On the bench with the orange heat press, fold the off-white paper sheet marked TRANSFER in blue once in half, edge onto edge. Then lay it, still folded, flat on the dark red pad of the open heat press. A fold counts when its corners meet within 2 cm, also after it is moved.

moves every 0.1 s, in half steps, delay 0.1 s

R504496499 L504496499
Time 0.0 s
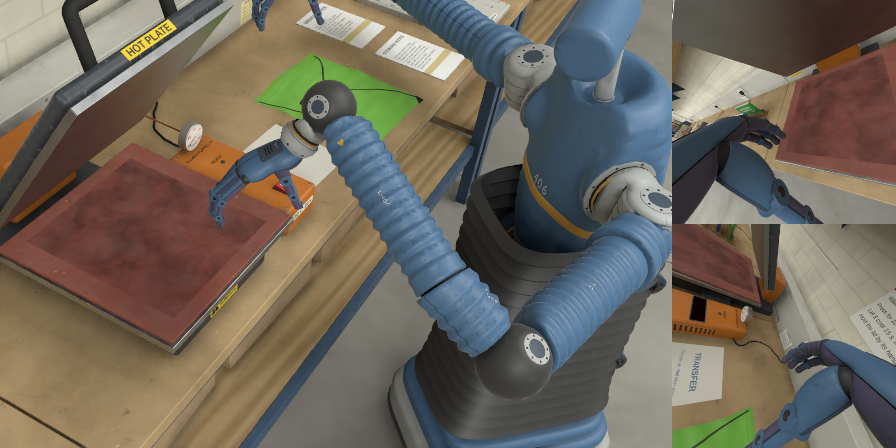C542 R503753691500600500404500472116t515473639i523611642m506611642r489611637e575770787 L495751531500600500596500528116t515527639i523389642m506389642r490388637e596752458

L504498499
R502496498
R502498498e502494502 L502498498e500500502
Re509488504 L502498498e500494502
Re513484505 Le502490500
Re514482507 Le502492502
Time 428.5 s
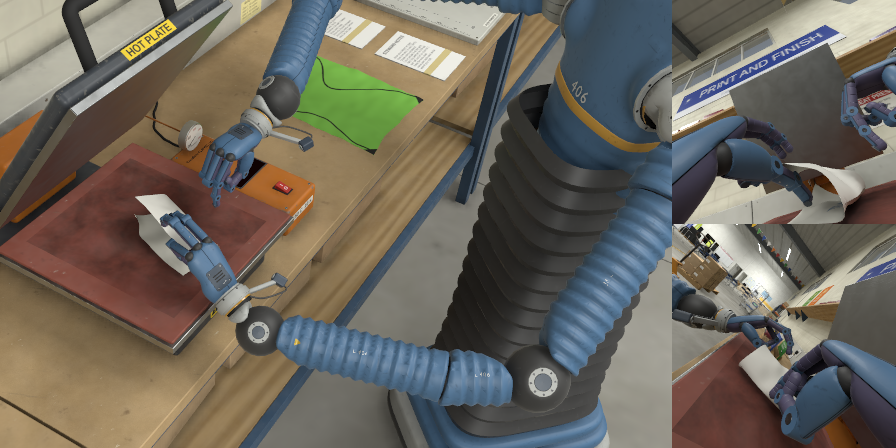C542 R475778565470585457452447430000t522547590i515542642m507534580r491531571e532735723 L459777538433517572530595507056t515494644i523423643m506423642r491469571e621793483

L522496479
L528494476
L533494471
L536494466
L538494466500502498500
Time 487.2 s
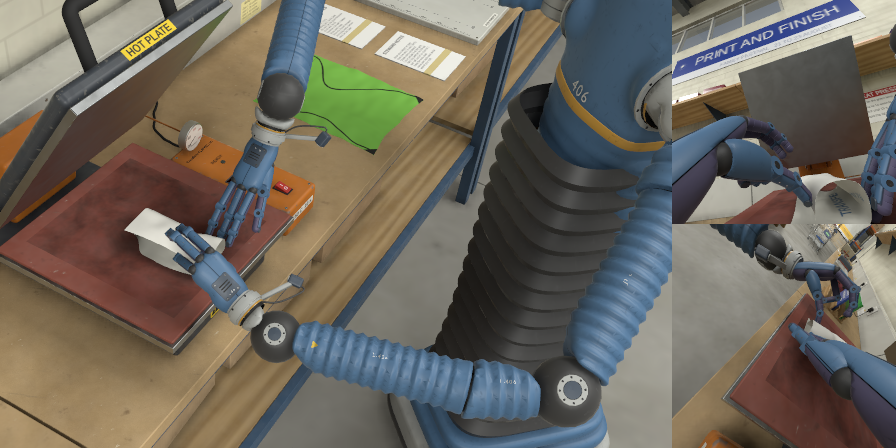C542 R495788572508599514448516416029t562620584i527661611m504668623r481663612e524713705 L465776529442529577552585507057t515494644i523423643m506423642r491469571e626780468

hold
L503496505
L504496507
L504496507
L504496507
L506496507
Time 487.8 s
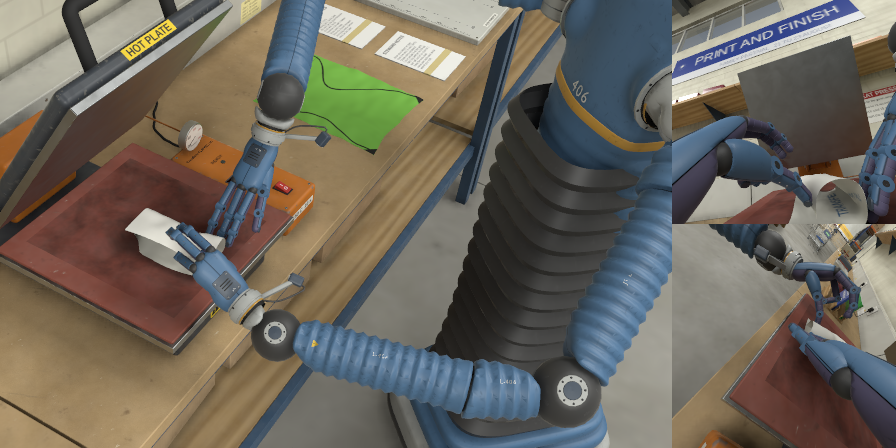C542 R495788572508599514448516416029t562620584i527661611m504668623r481663612e524713705 L466776530442529577552585507057t515494644i523423643m506423642r491469571e626780468

L506496507
hold
hold
hold
L497496496
L494496489
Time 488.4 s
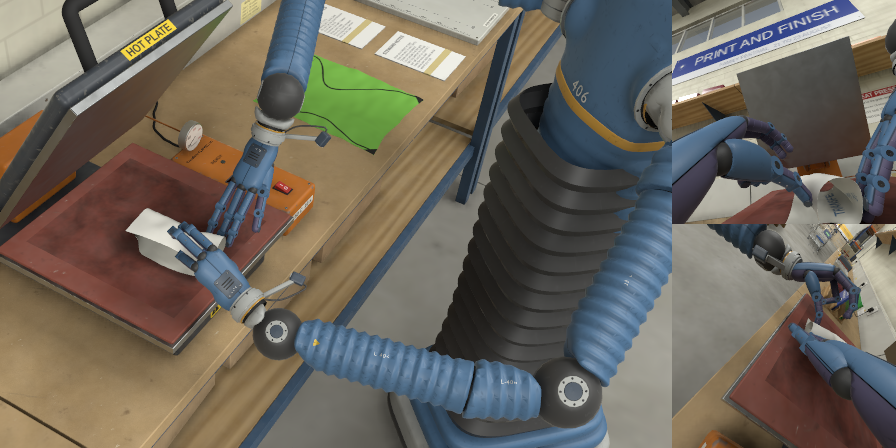C542 R495788572508599514448516416029t562620584i527661611m504668623r481663612e524713705 L466776531443529577552585507057t515494644i523423643m506423642r491469571e627781468

L491496488
L493496487
L493494487
L493494485
L493494487
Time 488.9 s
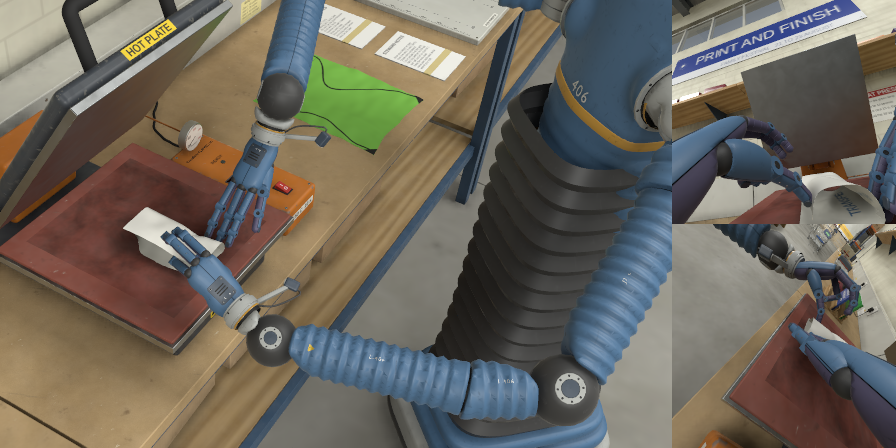C542 R495788572508599514448516416029t562620584i527661611m504668623r481663612e524713705 L463775526443529577552585507057t515494644i523423643m506423642r491469571e624779468

R503496504 L494494489
R506496507 L494492491
R509494512500502500500 L494490491
R511494514 L496488493
R513492514498502500500 L497488495
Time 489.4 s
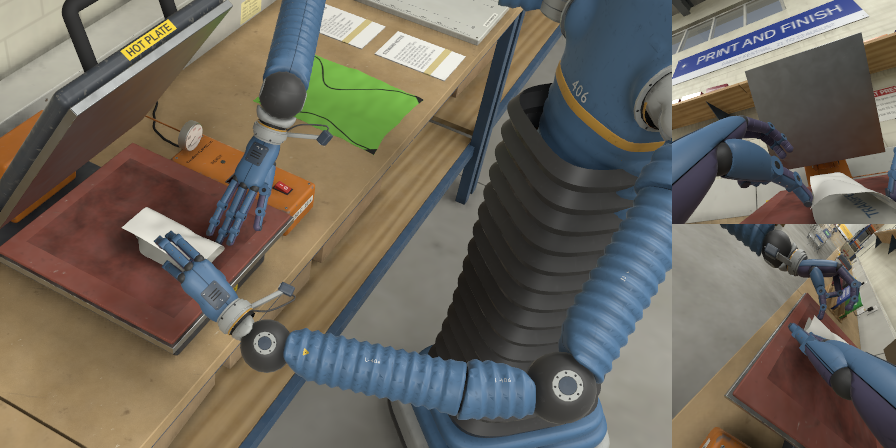C542 R496788574508599514447516417029t562620584i527661611m504668623r481663612e525712707 L461774523443529577552585507057t515494644i523423643m506423642r491469571e623777468

R513492514 L499488494
R513494514500502500500 L498486492
R511494514500504500500 L500484490
R511494512 L502484489
R508494509 L507486484
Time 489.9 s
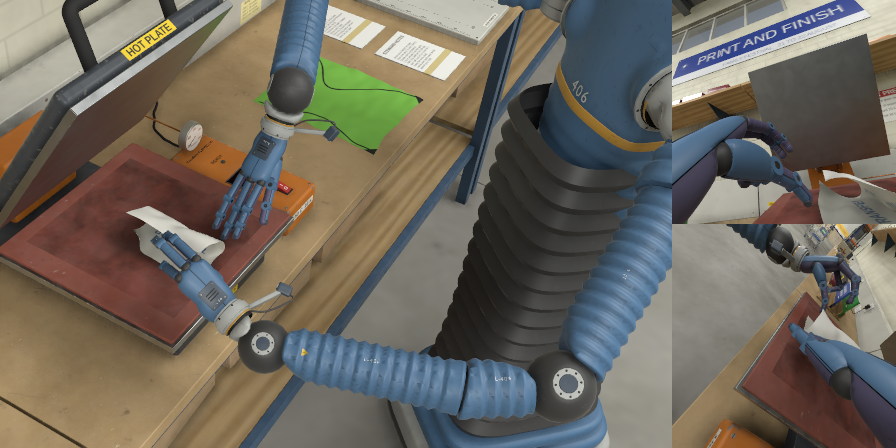C542 R499787577508599513445515418029t562620584i527661611m504668623r481663612e526712711 L461772520443529577552585507057t515494644i523423643m506423642r491469571e622775467

L514488479
L527494472
L540500467
L548506467500498502500
L551508469503496504500
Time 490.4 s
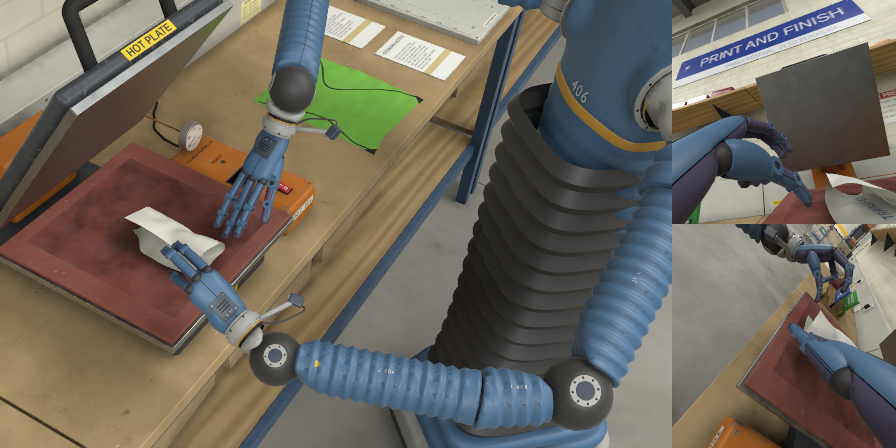C542 R499787577508599513445515418029t562620584i527661611m504668623r481663612e526712711 L468771512442528576552585507057t515494644i523423643m506423642r491469571e630774461

L557518478505492505500
L556522484508490507500
L538516494506492507500
L514502499
hold
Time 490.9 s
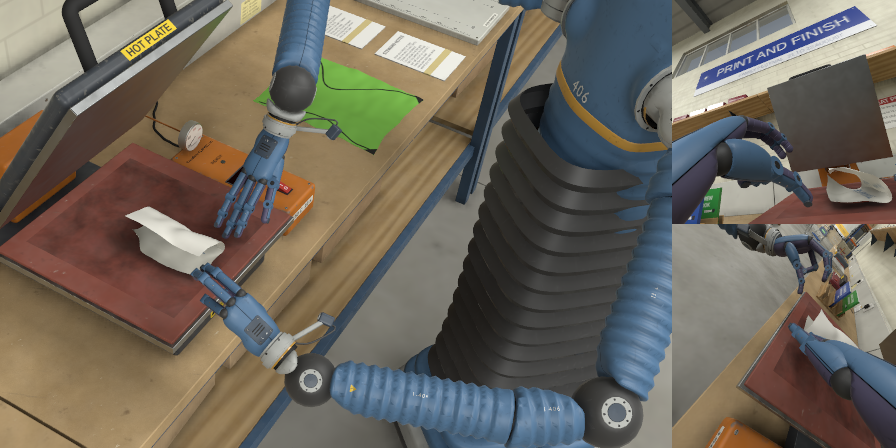C542 R500787577508599513445515418029t562620584i527661611m504668623r481663612e526712711 L478776507436523573547587514057t515494644i523423643m506423642r491469571e642783461

R501498504
R500498502 L500492508500502498500
R497498496 L488464531497506496500
R492500491500498500500 L475438554495510495500
R490500490500496500500 L464438565492508493500
